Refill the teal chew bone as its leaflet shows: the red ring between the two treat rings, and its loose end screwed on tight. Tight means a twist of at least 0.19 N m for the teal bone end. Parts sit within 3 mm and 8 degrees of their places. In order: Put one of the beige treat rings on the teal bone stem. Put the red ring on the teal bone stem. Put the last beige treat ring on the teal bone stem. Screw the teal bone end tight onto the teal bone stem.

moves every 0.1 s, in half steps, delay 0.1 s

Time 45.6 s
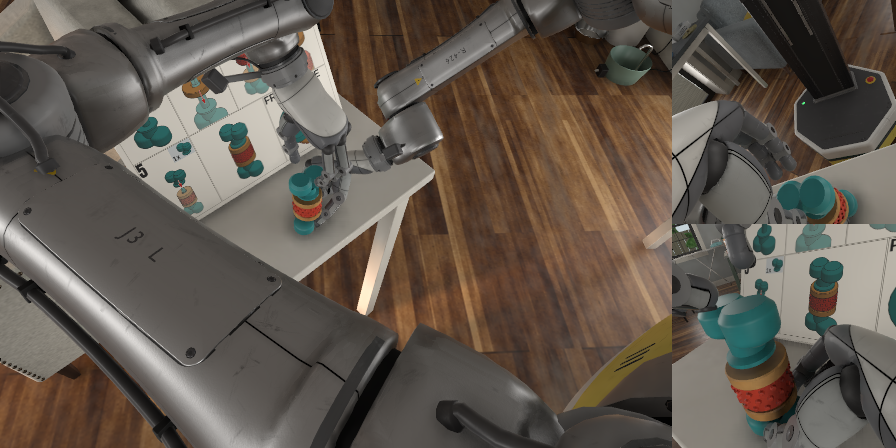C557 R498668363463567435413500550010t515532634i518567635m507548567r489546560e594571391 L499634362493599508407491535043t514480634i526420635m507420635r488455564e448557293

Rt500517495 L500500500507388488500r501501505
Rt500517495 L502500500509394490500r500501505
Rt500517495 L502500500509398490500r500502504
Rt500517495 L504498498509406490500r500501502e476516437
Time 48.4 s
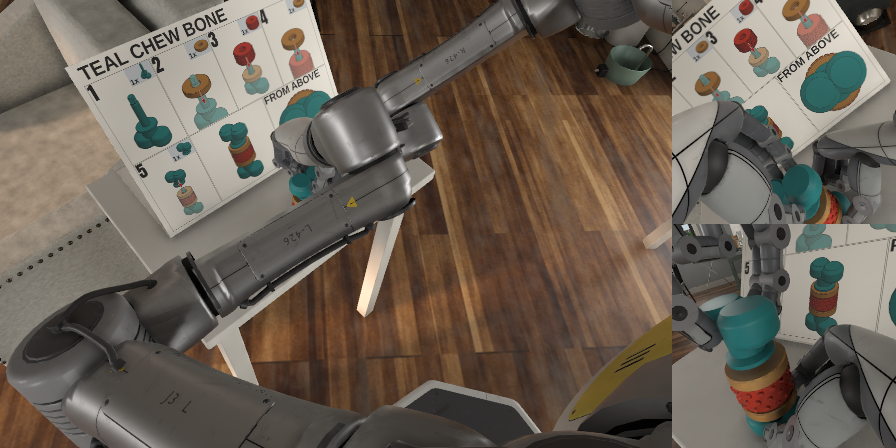C557 R498668363463567436413500550010t515531634i518567635m507548567r489546560e594571391 L498641363500600500562500422028t515473634i526429636m507428635r489457571e455603276

Rt501517495 L502500498500514500500t502476492i498512496m500512495r500500497e486486493
Rt501517495 L502498498500536500500t503473491i498514496m499513495r500500497
Rt501517495 L502498498500562500500t502473491i498515495m499514495r500500497
Rt501517495 L502498498500586500500t502474491r500500497
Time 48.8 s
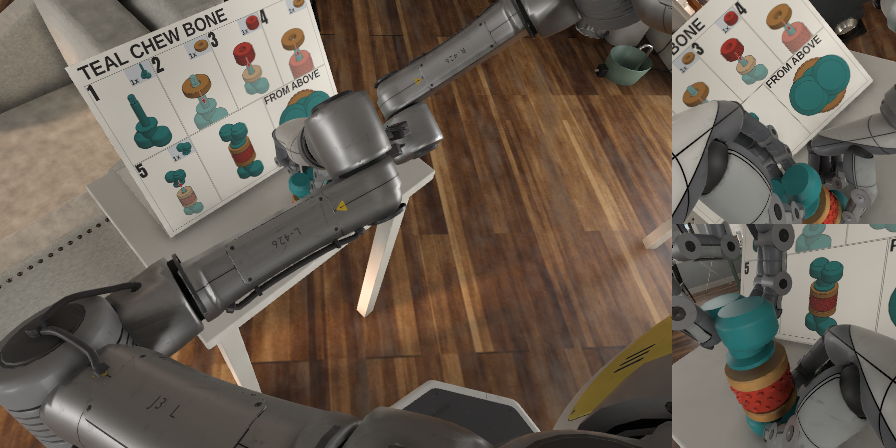C557 R498668363463567436413500550010t515531634i518567635m507548567r489546560e594571391 L498641363499600500542500409025t515471634i526429635m507429635r489456567e451598272

Rt501517495 L502498496500602498500t502474491r500500497e446424455
Rt501512497i501488496 L502498496500604498500t502473491i498514496r500499497
Rt500507498i500493498 L500498498500600496500t502474491r500499497
Rt500508498 L500498498500594496500t502474491r500499497
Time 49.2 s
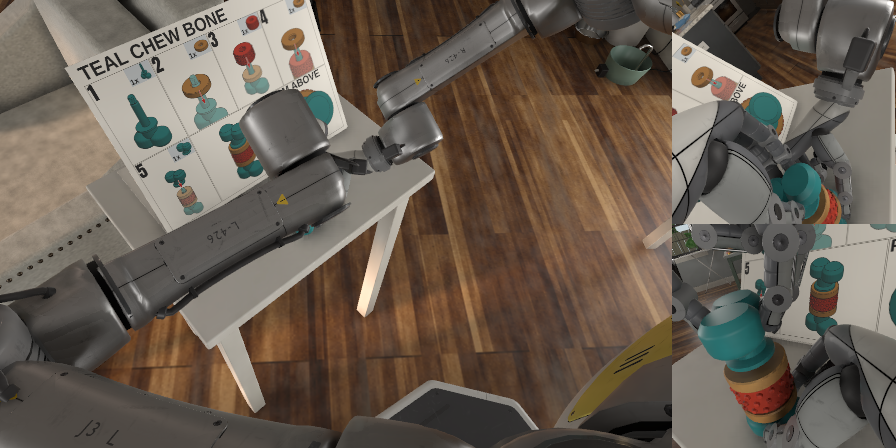C557 R498668363463567436413500550012t515530634i517567635m507548567r489546560e594571391 L499641363499600499471499404025t515471634i526429635m507429635r489456563e441581266

Rt501509498 L500498498500586496500t502474491
Rt501509498 L500498498500578498500t502474491r500499498
Rt501509498 L498498498498572500500t502474491
Rt501509498i501493498 L500498498498570500500t502474491r500498499
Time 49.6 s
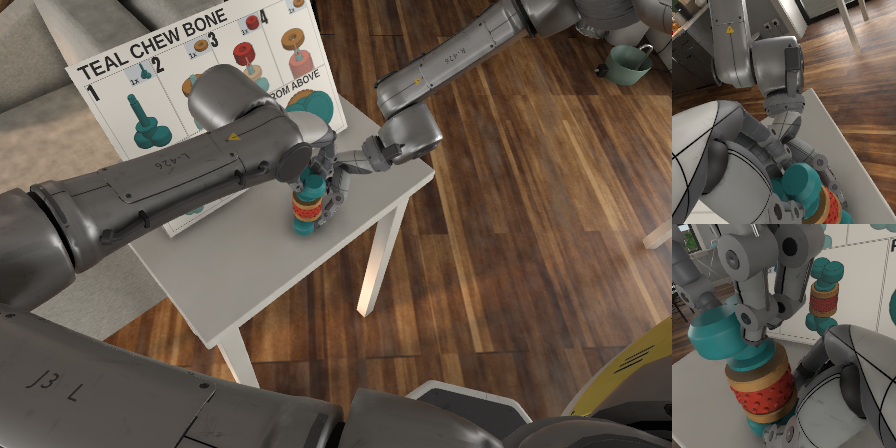C557 R498668363463567436413500550012t515530634i517567635m507548567r489546560e594571391 L498641362499600500423499436025t515470634i525429635m507429635r489454561e440564274

Rt501511497i501491497 L502498496498570498500t502474491
Rt501512497i501489497 L502498496498572498500t502474491
Rt501514496i502487496 L502498496498576500500t502474491
Rt501516496i502486496 L502498498498582500500t501474491
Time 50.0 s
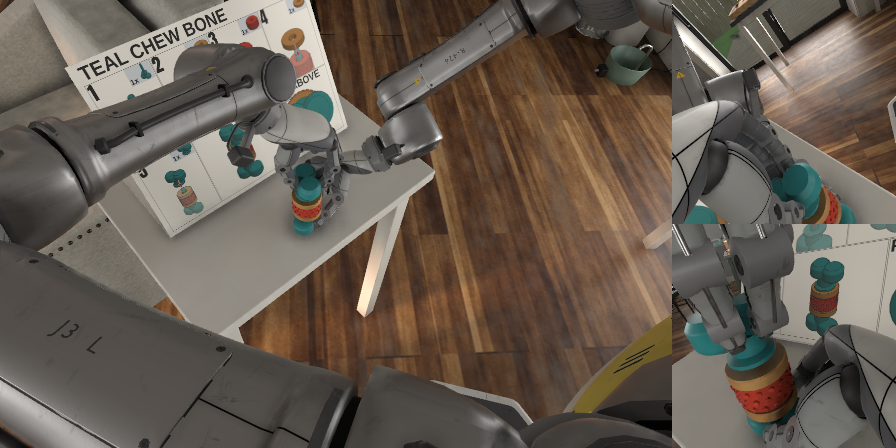C557 R498668363463567436413500550011t515530634i517567635m507548567r489546560e594571391 L498641362500600501402500482025t515470634i525429635m507429635r489453560e443564283

Rt502518495i503484495 L502498498498588500500t501474491e544516573
Rt502518495i503483494 L502498498498594502500t501474491
Rt502518495 L502498498498600502500t501474491
Rt501518495 L502498498498606502500t501474491e565500586
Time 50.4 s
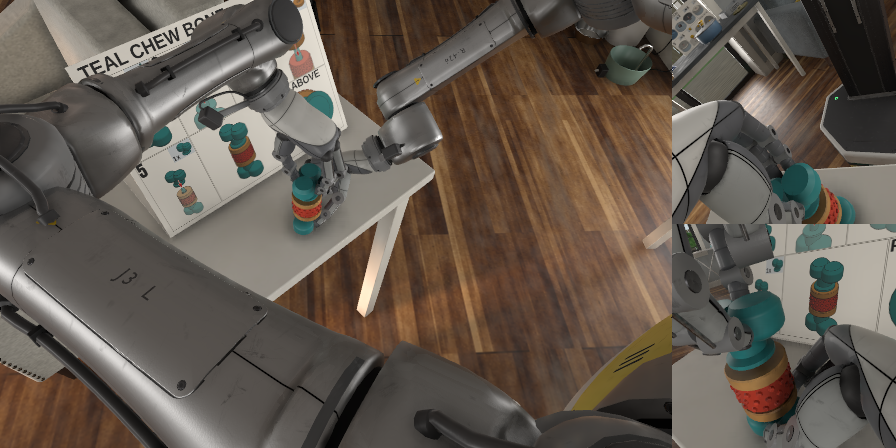C557 R498668363463567436413500550011t515531634i517567635m507548567r489546560e594571391 L498641362500600501411500546025t515470634i525429635m507429635r489453560e452567297

Rt501518495 L500496498498590502500t501474491
Rt501518495 L500496498498550502500t501474491
Rt501518495 Lt501474491
Rt502518495 Lt501474491
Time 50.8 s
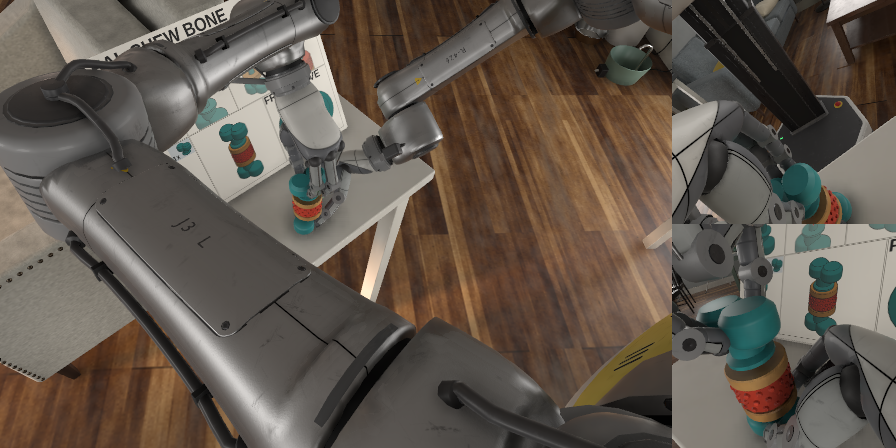C557 R498668364463567436413500550011t515531634i517567635m507548567r489546560e594571391 L498641362501600500437500578025t515470634i525429635m507429635r489453560e459567305

Rt502518495 Lt501474491
Rt502518495 Lt501474491
Rt502518495 Lt501474491
Rt502518495 L502496498t501474491
Rt502518495 Lt501474491
Rt502518495 Lt501474491
Rt502518495 Lt500474491
Rt502518495 Lt500474491
Rt502518495 Lt500479494i499512497m500511496
Rt502518495 L500494498t500492498i500505499m500504499
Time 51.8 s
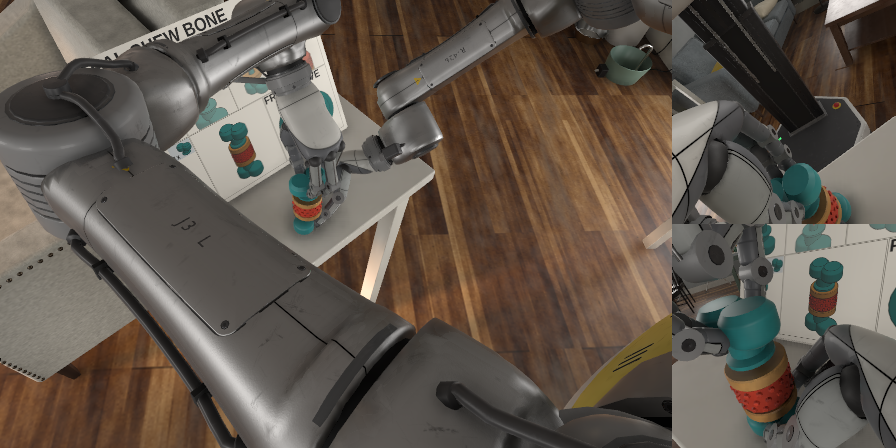C557 R498668364463567436413500550011t515531634i517567635m507548567r489546560e594571391 L498641362500600500437500578025t515470634i525429635m507429635r489453560e459566305

Rt502518495 L500492498t500501500i500499500m499500500
Rt502518495 L502486498502502502500m500499500
Rt502518495 L502480496504500504500
Rt502515496i502485495 L502468496510488507500t500500499i500499500m500499500
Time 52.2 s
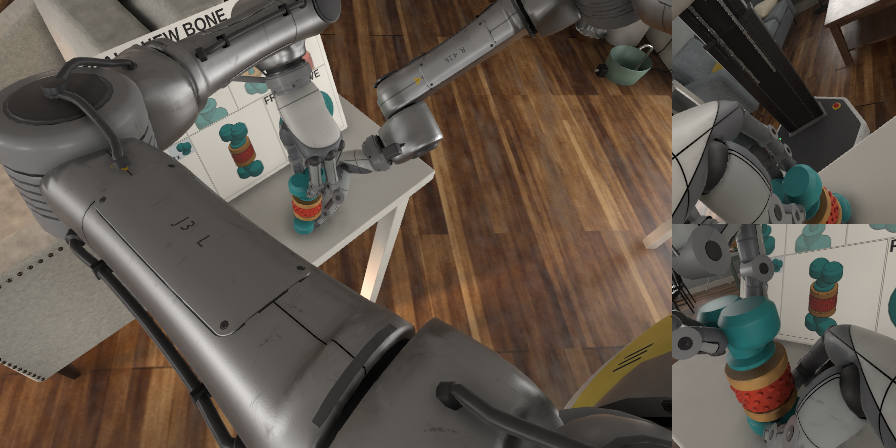C557 R498668364463567435413500550011t515531634i517567635m507548567r489546560e594571391 L498640362499600501438499578030t515473634i526427636m507427636r489453560e458565305

Rt501509498i500491498 L504460494516472507500t500501500i500498500m500498500
Rt501507498i500493498 L504468496514440503500t499506500i500494500m500494500r500502503
L502486498508408496500t499508501i500492500m500492500r500501505e450492431
Rt501508498 L500498498507390490500r500501506e447502417
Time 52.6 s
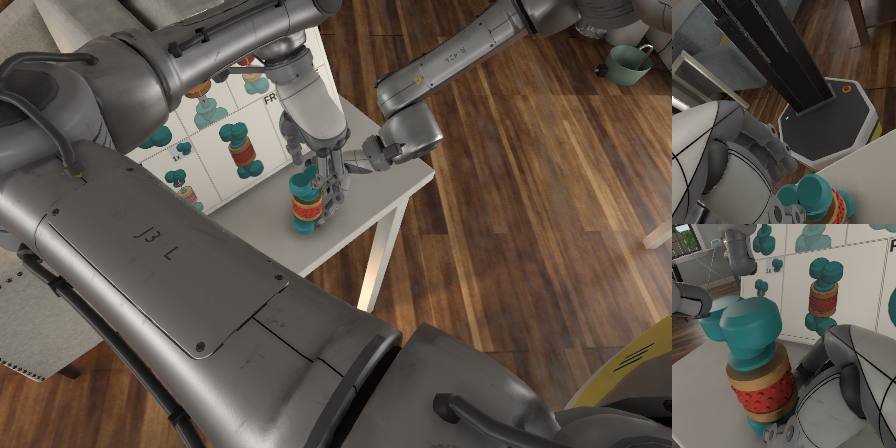C557 R498668363463567436413500550012t515530634i516568635m507548567r489546560e594571391 L499634362494599508417490555037t514476634i526423636m507423636r489454562e450561295

L500498500509386488500r500501506
L502500500509388488500t500501500r500501505e455494413
L502500500509392490500m500499500r500502504
L502500498509396490500e472514426
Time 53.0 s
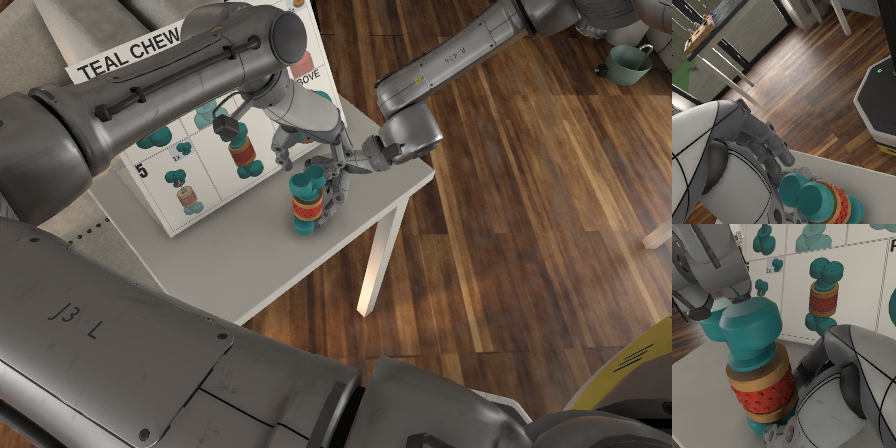C557 R498668363463567436413500550012t515530634i516568635m507548567r489546560e594571391 L498634362493599507403495478046t513480634i526418636m507418636r489456569e441559278

L504500498509402488500e482554431
L506500498509402488500
L504500500509394490500
L504500500510386493500
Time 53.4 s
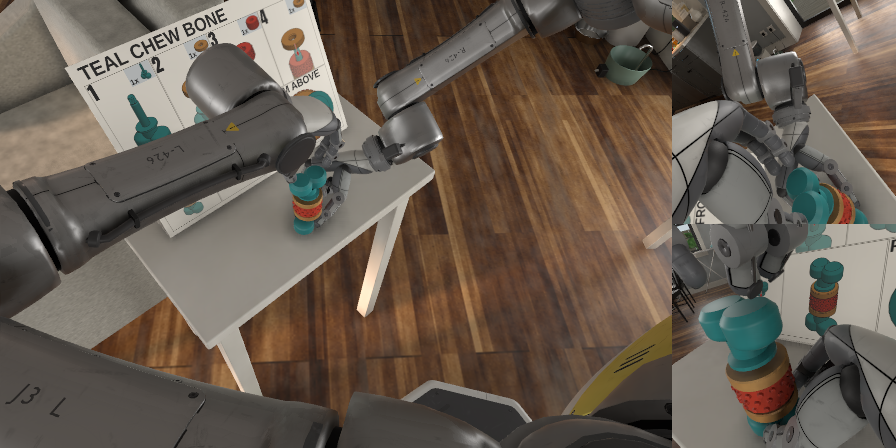C557 R498668363463567436413500550012t515530634i516568635m507548567r489546560e594571391 L498633362495600506441502419046t513480634i526418636m507418636r489457571e439574265

L502500502510384493500
L500500502510384493500
L500500502508384492500
L502502500502396494500
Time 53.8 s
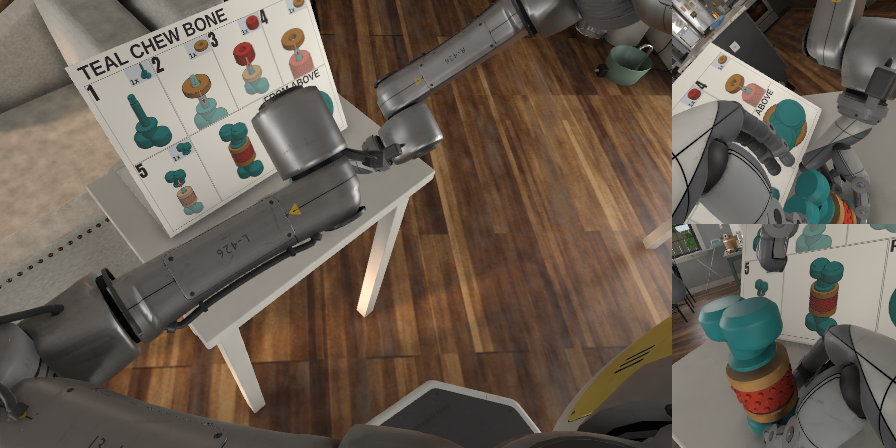C557 R498668363463567436413500550012t515530634i516568635m507548567r489546560e594571391 L498633363496600508520509402046t513480634i526418636m507418636r489457571e449598268

L502504500490426493500
L500504502484460493500
L500502500488484495500
hold
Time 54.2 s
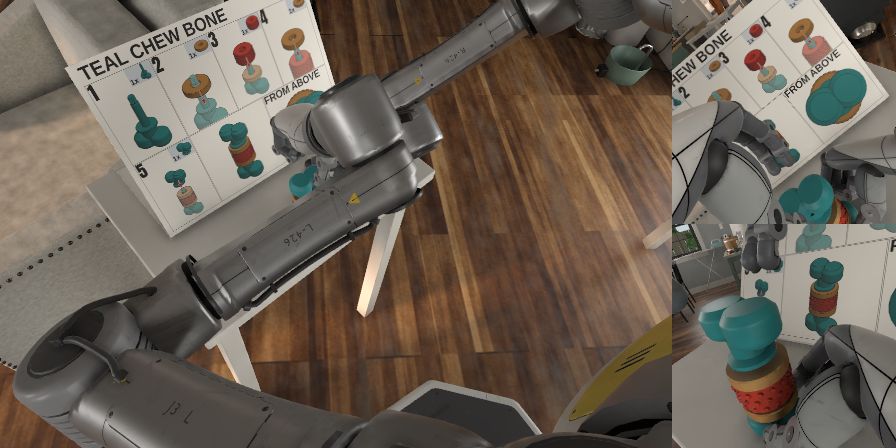C557 R498668363463567435413500550012t515530634i516568635m507548567r489546560e594571391 L498634363500600501562501421046t513480634i526418636m507418636r489457571e457605276

hold
hold
hold
hold
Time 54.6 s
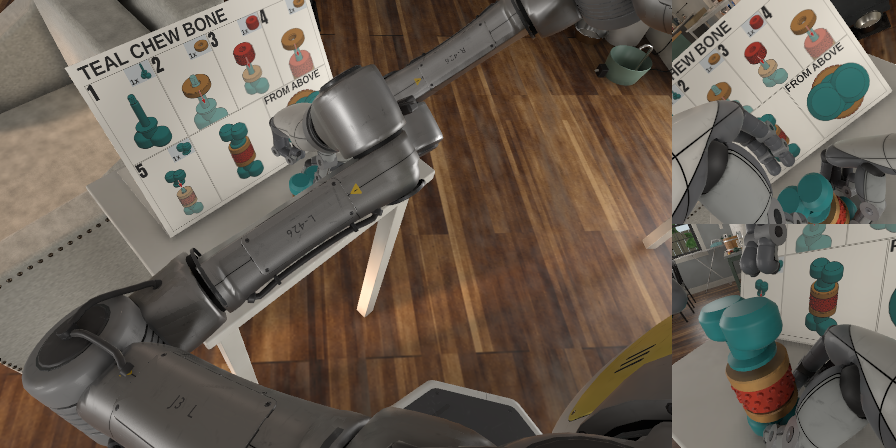C557 R498668363463567436413500550012t515530634i516568635m507548567r489546560e594571391 L498634363500600500562500422046t513480634i526418636m507418636r489457571e457605277

L502500500
hold
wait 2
L502514498500498500500t501497500i500504500m500503500e500500500
L502530500t501495500i500506500m500506500
